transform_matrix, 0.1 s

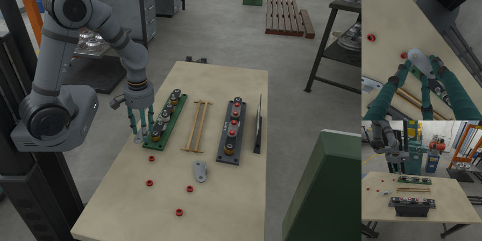R 343 34 937, 0 -1 -100, -97 25 0, 52. Base. Camera 488 -710 1581, -1 78 -62, 100 0 -1
matrix: -0.254 -0.967 0.001 0.343 -0.967 0.254 -0.006 0.034 0.006 -0.003 -1.000 0.937; gripper: 0.052
base: 0.000 0.000 0.000

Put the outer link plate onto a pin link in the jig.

matrix: -0.254 -0.967 0.003 0.367 -0.967 0.254 -0.002 0.093 0.001 -0.003 -1.000 0.946; gripper: 0.044
